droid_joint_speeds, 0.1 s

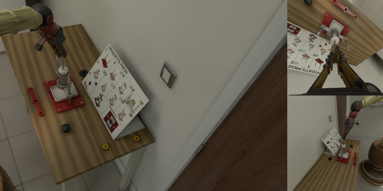R joints -25 1 20 87 0 50 0, 610 265 1088, 34 15 -93, -41 91 0, 9. Torso joints 82. Base. Camera 203 -582 1944, 52 40 -75, 77 -61 20

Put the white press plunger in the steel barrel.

[-0.02, 0.00, 0.07, 0.07, -0.01, -0.15, 0.02, 0.95, 0.000, 0.000, 0.000, 0.00]
